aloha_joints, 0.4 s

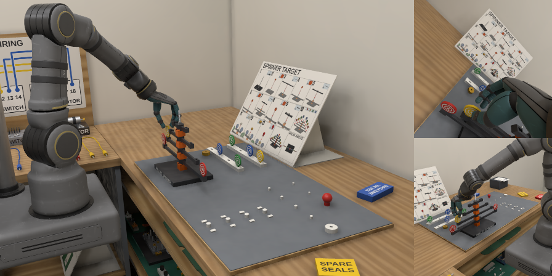R joints -30 2 13 120 -49 40 85, 412 225 133, 5 2 -100, 99 -13 5, 14, tips 12 26 104, 20 53 106, 6 52 105. Torso joints 492. Base. Camera -5 -1045 487, 38 88 -29, 91 -41 -4
[-0.527, 0.036, 0.229, 2.101, -0.858, 0.699, 1.488, 0.17, 0.012, 0.026, 0.104, 0.020, 0.053, 0.106, 0.006, 0.052, 0.105, 0.492, 0.000, 0.000, 0.000]

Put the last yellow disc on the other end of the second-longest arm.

[-0.417, 0.052, 0.140, 1.976, -0.679, 0.646, 1.119, 0.17, 0.012, 0.026, 0.104, 0.020, 0.053, 0.106, 0.006, 0.053, 0.105, 0.492, 0.000, 0.000, 0.000]
